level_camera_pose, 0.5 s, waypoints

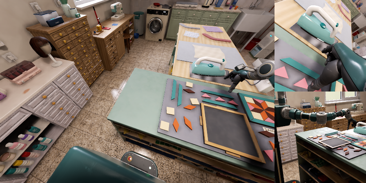R 580 437 399, 0 100 -1, 32 1 95, 72, tips 15 -12 123, 15 106 124, 6 44 75, -10 41 66, -22 39 60. Base. Head 20 52. Camera 563, 0 79 61, 100 0 0
R645609350500600499532501595072t500500500i500500500m500500500r500500500l500500500 B500500500 E500500

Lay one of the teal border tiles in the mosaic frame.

R646612351500600499532501595051t500516501i500484500
